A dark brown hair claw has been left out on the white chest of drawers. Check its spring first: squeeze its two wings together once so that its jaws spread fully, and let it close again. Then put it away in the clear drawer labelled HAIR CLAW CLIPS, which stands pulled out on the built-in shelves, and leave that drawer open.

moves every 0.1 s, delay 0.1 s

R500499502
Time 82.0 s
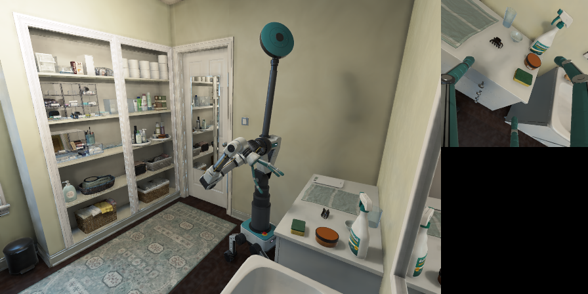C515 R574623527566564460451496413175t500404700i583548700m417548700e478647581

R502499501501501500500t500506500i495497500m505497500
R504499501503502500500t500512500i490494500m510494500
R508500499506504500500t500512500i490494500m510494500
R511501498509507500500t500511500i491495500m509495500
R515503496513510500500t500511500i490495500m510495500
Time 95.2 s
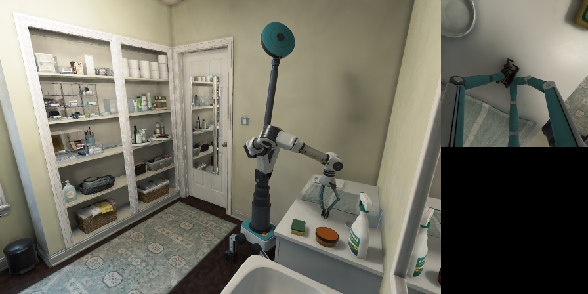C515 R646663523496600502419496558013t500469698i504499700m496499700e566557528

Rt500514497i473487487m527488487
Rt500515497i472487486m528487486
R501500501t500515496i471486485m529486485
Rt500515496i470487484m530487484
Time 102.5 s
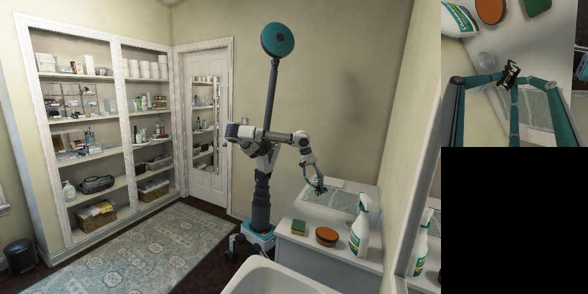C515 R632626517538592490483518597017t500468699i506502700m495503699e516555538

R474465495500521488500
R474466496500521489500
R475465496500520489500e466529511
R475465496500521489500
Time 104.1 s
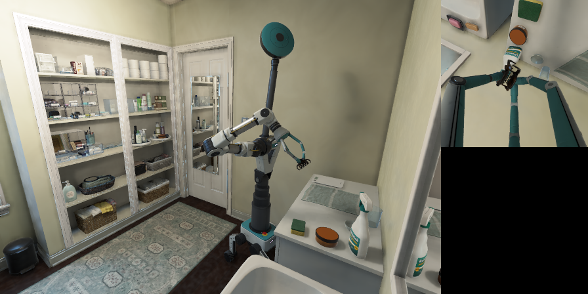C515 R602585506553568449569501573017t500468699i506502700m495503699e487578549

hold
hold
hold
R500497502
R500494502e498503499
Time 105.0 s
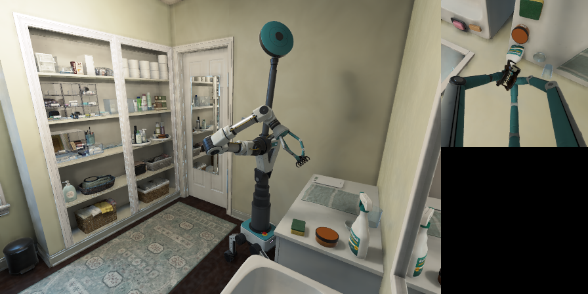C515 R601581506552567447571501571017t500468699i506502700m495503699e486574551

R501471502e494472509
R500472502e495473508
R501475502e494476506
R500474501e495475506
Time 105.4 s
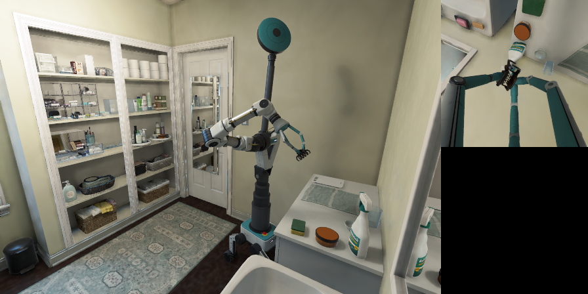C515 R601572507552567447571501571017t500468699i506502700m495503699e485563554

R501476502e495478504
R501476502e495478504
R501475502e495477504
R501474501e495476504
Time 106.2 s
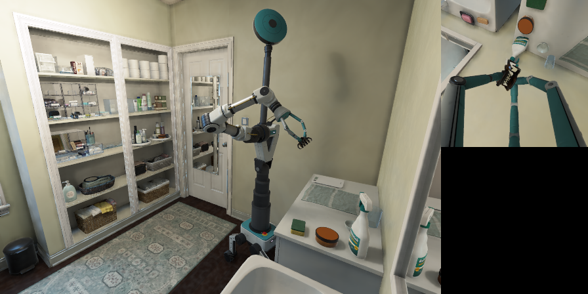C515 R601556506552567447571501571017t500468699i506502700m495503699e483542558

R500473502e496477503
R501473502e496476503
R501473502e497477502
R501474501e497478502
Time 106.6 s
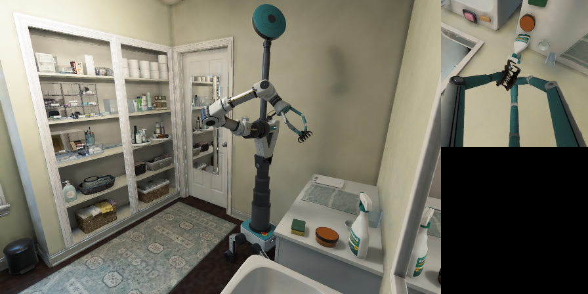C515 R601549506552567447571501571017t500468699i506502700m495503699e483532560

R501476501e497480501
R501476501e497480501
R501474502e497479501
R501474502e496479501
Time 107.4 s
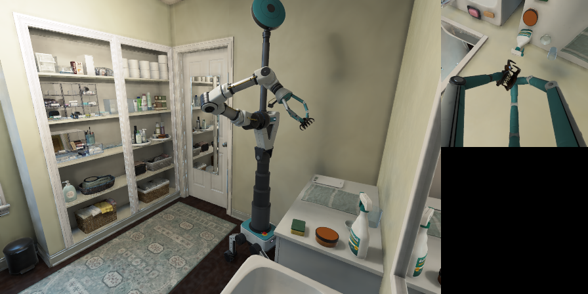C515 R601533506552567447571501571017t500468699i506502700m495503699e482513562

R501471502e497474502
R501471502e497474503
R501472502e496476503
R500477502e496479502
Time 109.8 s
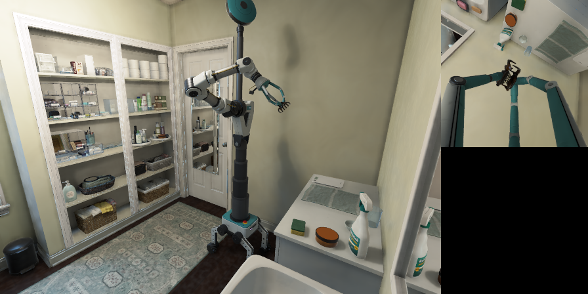C515 R585517552561567457557501582017t500468699i506502700m495503699e455494587

B481499508
B492498506
R499497510500500500500 B496500505
B493502510
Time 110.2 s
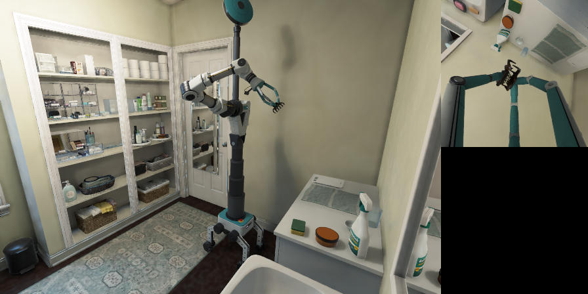C515 R577518555562567459555500583017t500468699i506502700m495503699e446498591

B486502517
B480500524
B473499530
B467498536
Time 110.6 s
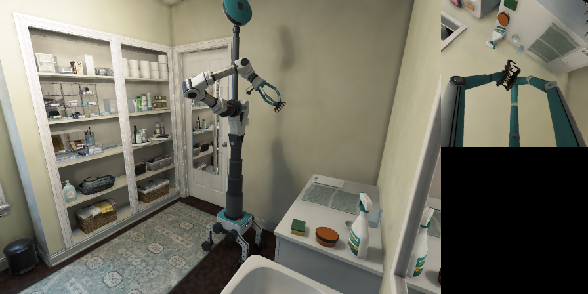C515 R582517564563567462551501586017t500468699i506502700m495503699e448496592

B461497542
B456497548
B452497553
B448497557
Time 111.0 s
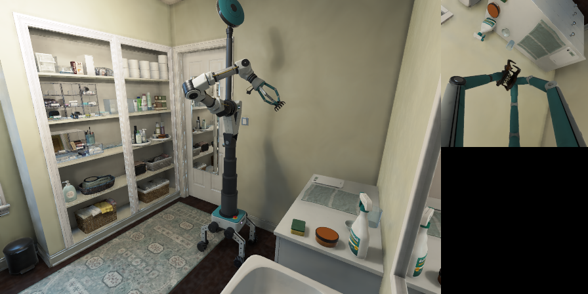C515 R585517579568567470540501592017t500468699i506502700m495503699e448497590

B443497562
B440497566
B437496570
B434495573
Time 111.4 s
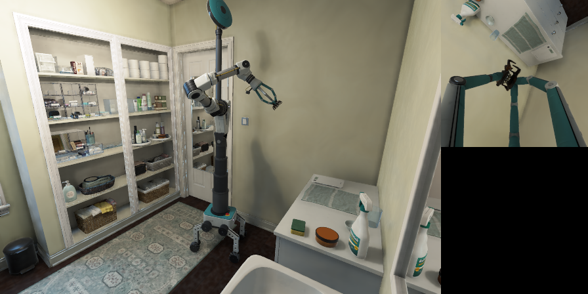C515 R586517604572567483522501597017t500468699i506502700m495503699e450497589

B431494575
R496500499 B429494577
B427494579
R503502505500499500500 B426494580
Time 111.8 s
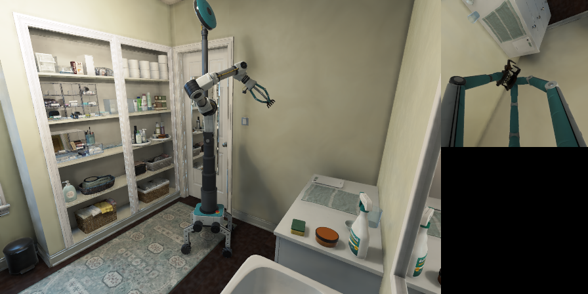C515 R580517633574567500500500600017t500468699i506502700m495503699e452496589

B426495581
B427495581
B428495580
B430495578
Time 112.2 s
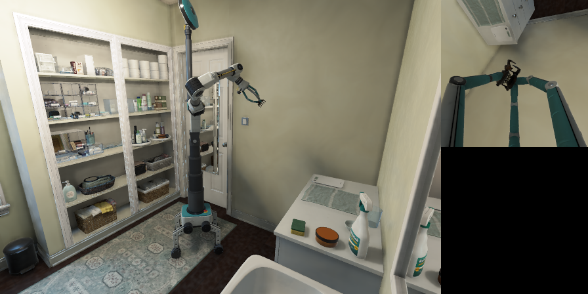C515 R568518663571567518475500597017t500468699i506502700m495503699e454492590

R498500500 B431494576
B432494575
B434497574
B438496569
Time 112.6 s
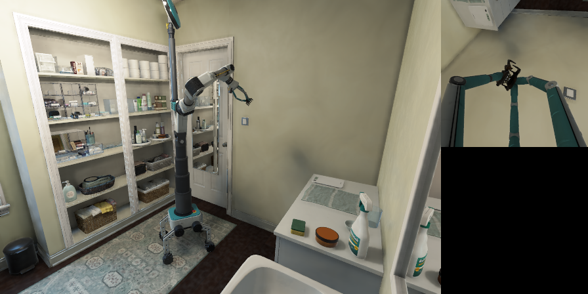C515 R547516688566567535453501588017t500468699i506502700m495503699e457493590

B441495564
B445495559
B450496555
B454497550
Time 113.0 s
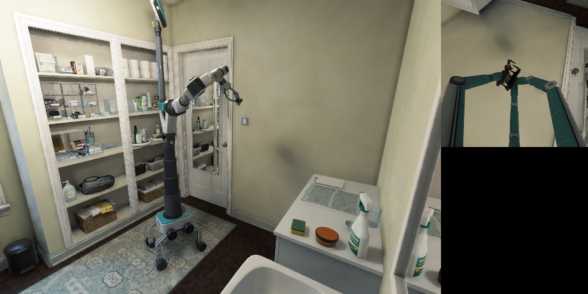C515 R529517705557567547436500577017t500468699i506502700m495503699e459495591

B459498545
B464499540
B470499534
B475500527
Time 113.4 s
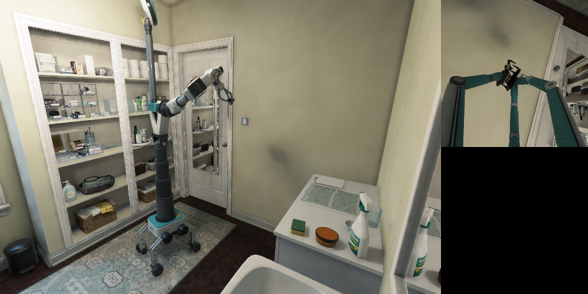C515 R513517714550567555426500567017t500468699i506502700m495503699e460494591

B481500521
B487500515
B493499508
B497500503
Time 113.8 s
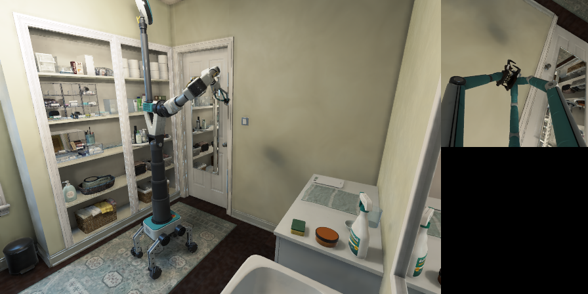C515 R505517718546567558421500562017t500468699i506502700m495503699e460494592

B497504505
B494509511
B491514518
B487519525
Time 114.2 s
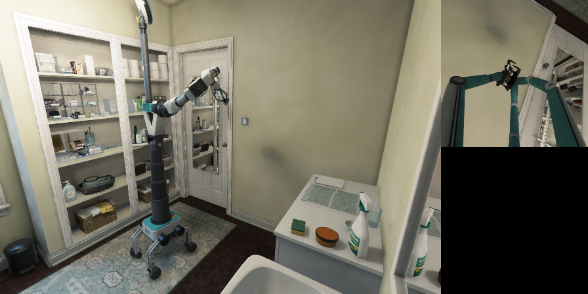C515 R503518720544567559420500560017t500468699i506502700m495503699e460494594

B483524531
B480528537
B477531543
B473534549
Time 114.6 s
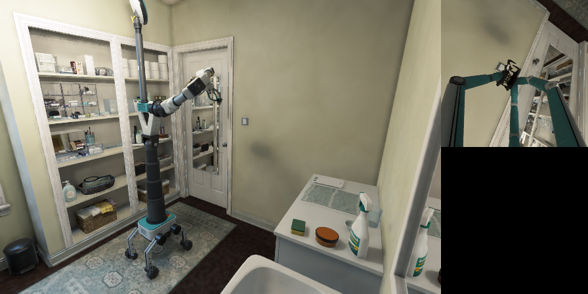C515 R486517735539567563415500553017t500468699i506502700m495503699e455492605

B470538554
B468542558
B465545563
B462548567
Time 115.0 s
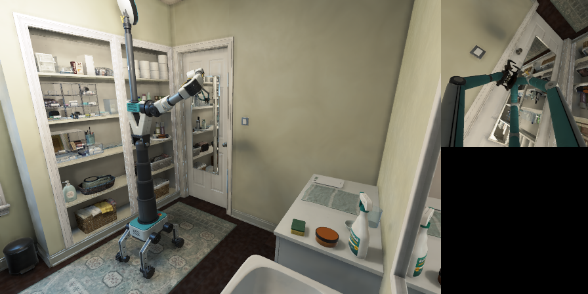C515 R456517756529567568408500538017t500468699i506502700m495503699e446493623

B460550570
B459552573
B457553576
B456555578
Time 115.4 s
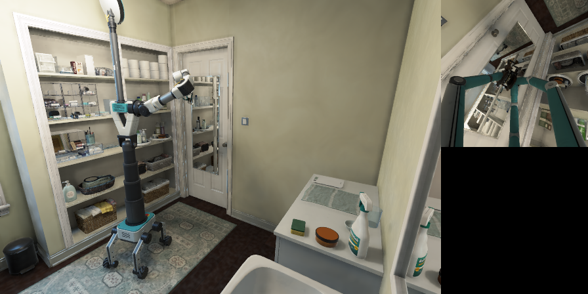C515 R410517776514567573402500518017t500468699i506502700m495503699e429493643

B455556580
B454557581
B454557581
B454557581
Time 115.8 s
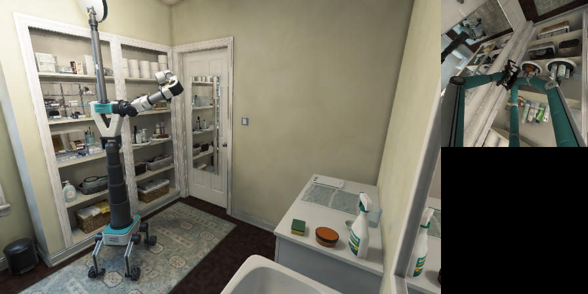C515 R355517787496567574400500494017t500468699i506502700m495503699e406494662

B454557580
B455556579
B456554577
B457553575
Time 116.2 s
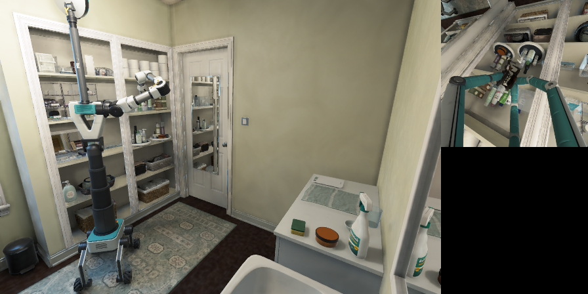C515 R298517783478567571405500470017t500468699i506502700m495503699e378494675

B459551573
B461549569
B463547565
B466544561
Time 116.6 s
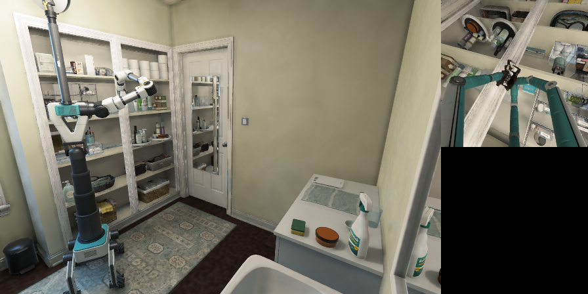C515 R249517768463567564414500450017t500468699i506502700m495503699e351495681

B469541557
B472537552
B474533547
B477529541
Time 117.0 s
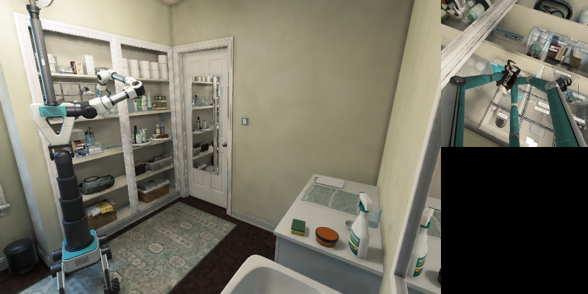C515 R213517749452567557424500435017t500468699i506502700m495503699e329495681

B481526535
B485522529
B488517523
B491512517
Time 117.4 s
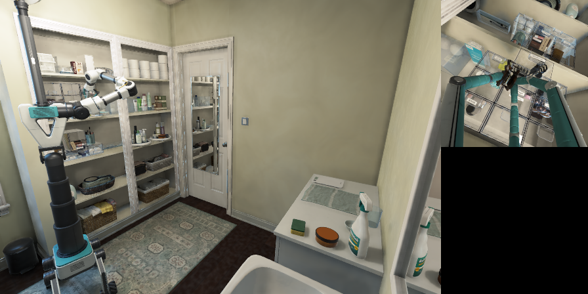C515 R193517734446567551431500427017t500468699i506502700m495503699e315495679

B495507510
hold
hold
hold
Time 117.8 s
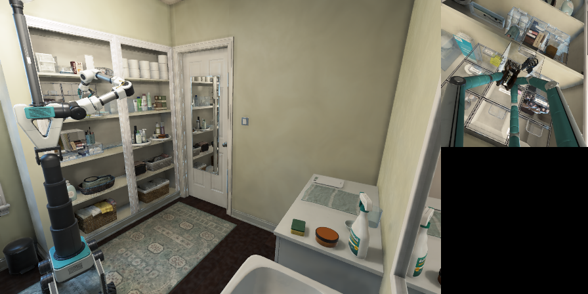C515 R187517728444567549434500425017t500468699i506502700m495503699e311495678

hold
hold
hold
hold
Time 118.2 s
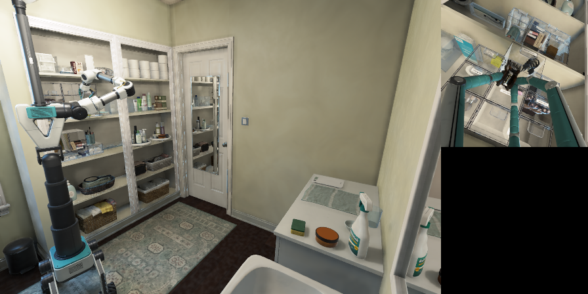C515 R188517730444567549434500425017t500468699i506502700m495503699e311495678

hold
hold
hold
R496500500499501499500
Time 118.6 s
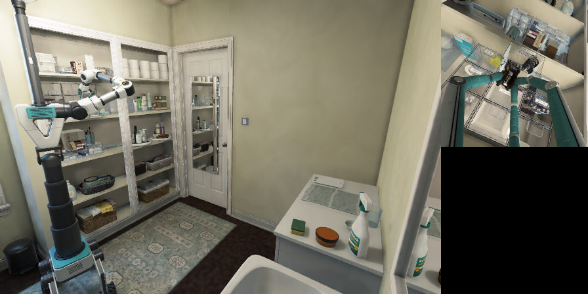C515 R187517729444567549434500425017t500468699i506502700m495503699e311494677

R492501503497503499500
R484501508495506497500
R477502512492508496500
R470502517490511495500
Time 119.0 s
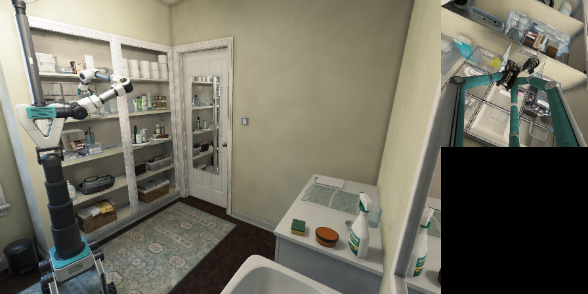C515 R185518731448570549431499428017t500468699i506502700m495503699e308489677

R463502521488512495500
R460503523487514494500
R459503524487514494500
R462503522488513494500e435474513
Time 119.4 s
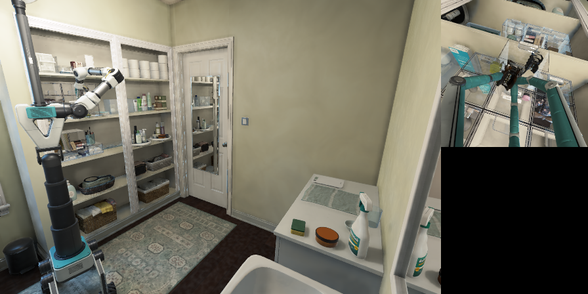C515 R174519738460580545421495439017t500468699i506502700m495503699e290471677

R467502518490511495500e444488516
R475502513492509497500e458498517
R483502509494506498500e471503515
Re484504510
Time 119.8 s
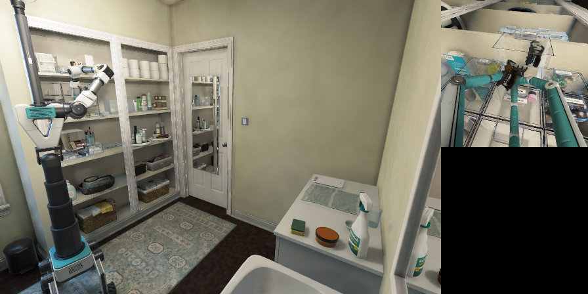C515 R164520744470587539414493450017t500468699i506502700m495503699e270464681

R497500501
hold
hold
hold
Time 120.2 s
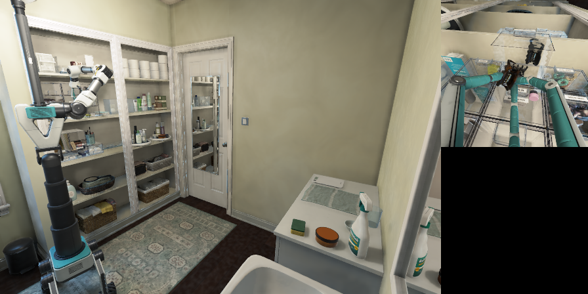C515 R163520745471588538413492451017t500468699i506502700m495503699e266464683

hold
hold
hold
R500501496
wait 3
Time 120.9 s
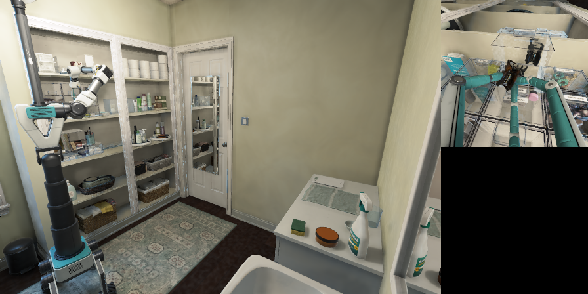C515 R163521745471588538413492451017t500468699i506502700m495503699e266464683

R499507498e501508508
R498514499500500499500e502514514
R497525501500499499500e501517516
R496534503e500516515
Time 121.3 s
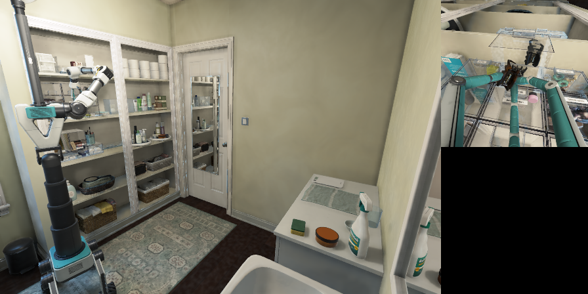C515 R162523745471588538413493451017t500468699i506502700m495503699e266466685

R495540503499499499500
R494541502499500499500
R494537502499501499500
R495531501498502498500
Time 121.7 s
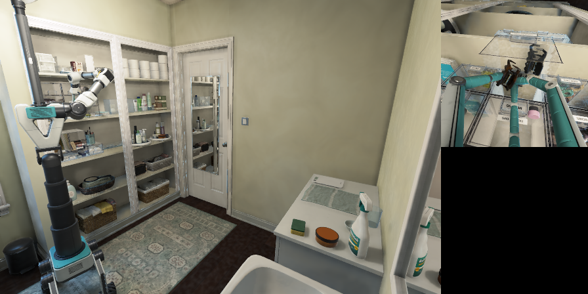C515 R161536746472589537413493451017t500468699i506502700m495503699e265470689

R495524501498503499500
R496519500498503499500
R497517500
R498515500499502499500
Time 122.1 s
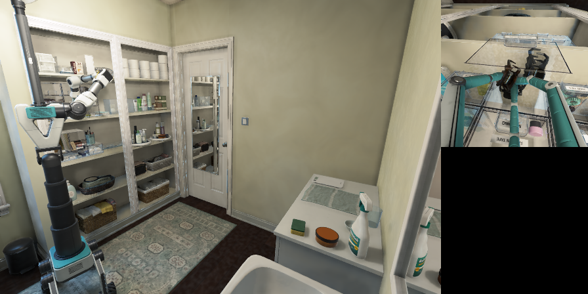C515 R159544747474590536412493453017t500468699i506502700m495503699e262471691

R499511500
R499505499
hold
Rt500502501i500502500m500501500
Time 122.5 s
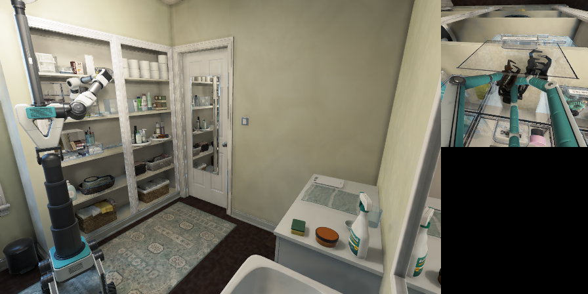C515 R159547748476590535411494455016t500468699i505502699m494502699e260471691

Rt500503502i500503501m500502501
Ri501503501m500502501
Rt500496501i503503500m497502500
Rt500486500i504503500m495502499
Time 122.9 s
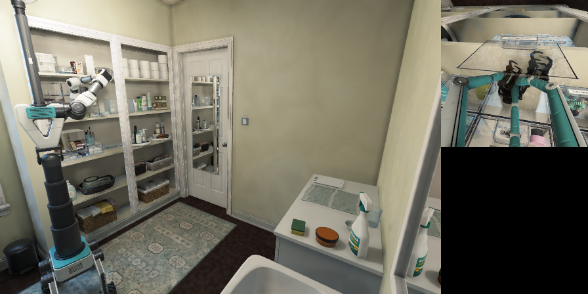C515 R159547748476590535411494455018t500469701i505505700m493505700e260471691

R500501498i506502500m495501499
Rt500491499i508501501m499500500
Rt500499499i508501501m501499500
Ri509500502
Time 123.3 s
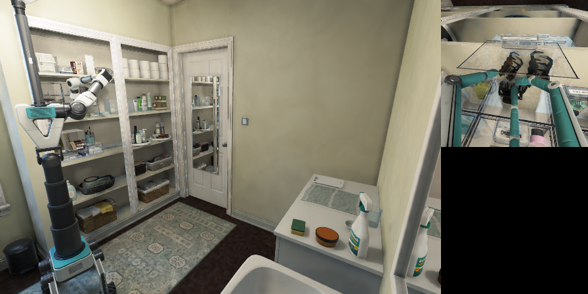C515 R159547748476590535411494455031t500455700i508505699m490506700e260471691

Rt500502500i508501503
Ri505500503
Ri501501503
Ri500501503
Ri498503502
Ri498503500
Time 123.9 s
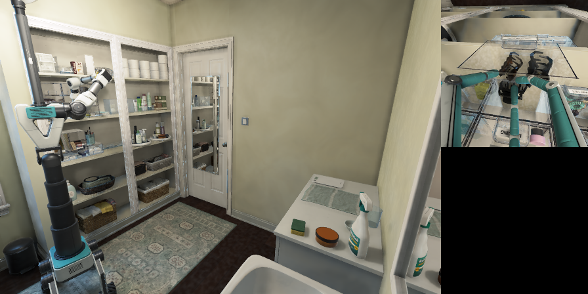C515 R159547748476590535411494455030t500457700i508504701m490506700e260471691

Ri499503497
Ri504504498
Ri507503498
R500498498i508501499
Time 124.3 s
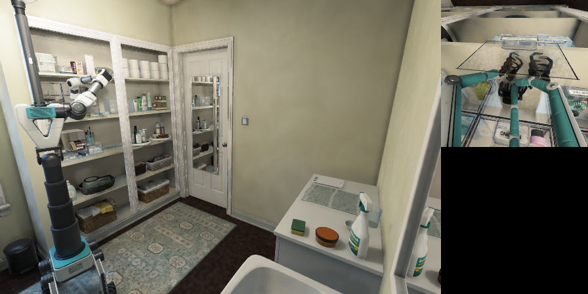C515 R159547748476590535411494455030t500457700i505507699m490506700e260471691

R501494497501499500500i509498501
R502488495501498501500i507497503
R504478494502497502500i499494502
R505468493503496502500i495498502e517500496
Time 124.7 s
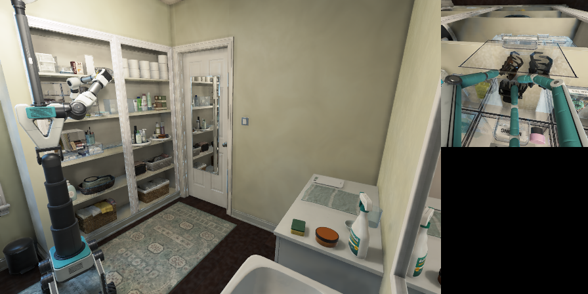C515 R159545748475590535411494454034t500457700i514505699m490506700e261471691

R507458493503496502500t500501500i495501500
R507453493503498502500
R506454493t500501499i500502499
R505459493
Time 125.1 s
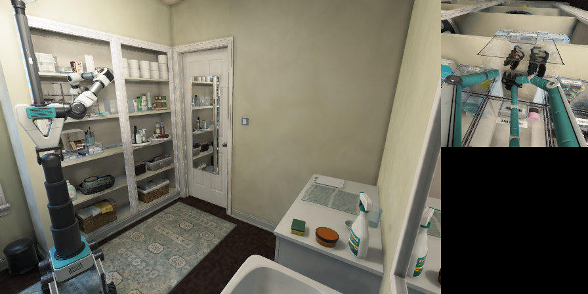C515 R161533746471588537414493450030t500457700i509504700m490506700e266470689

R503469495500501500500
R502478496
R501488497500501500500
hold
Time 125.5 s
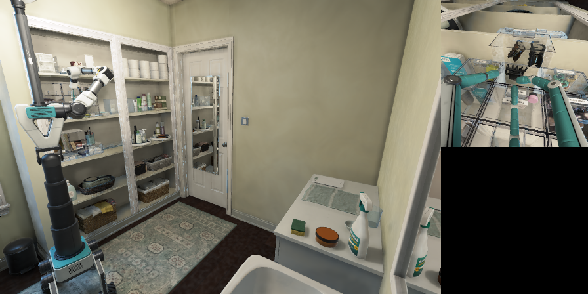C515 R162522745471588537413493451030t500458699i510505700m490506700e266467686

hold
hold
R500500498
Rt500510500i509505500m491505500
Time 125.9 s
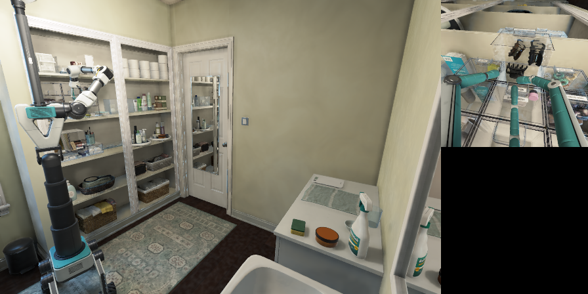C515 R162520745471588538413493451030t500458699i510505700m490506700e266466685

R504499496501499501500t500509500i519511500m481511500
R510498492503499502500t500500501i522513500m478513500
R521496487505498504500t500489500i520512500m481511500e536511497
R532493481507497506500t500488500i513508500m487508500e551518494
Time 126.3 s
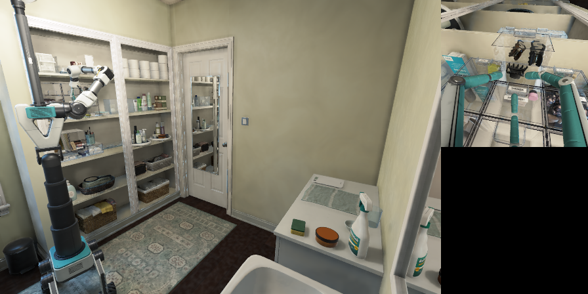C515 R164520744470587539414492450059t500463700i530518700m469518700e268466685

R544490475509496508500e567529491
R553488471511495510500m497502500e578542489
R554488469512495510500e577552490
R549490471512495509500
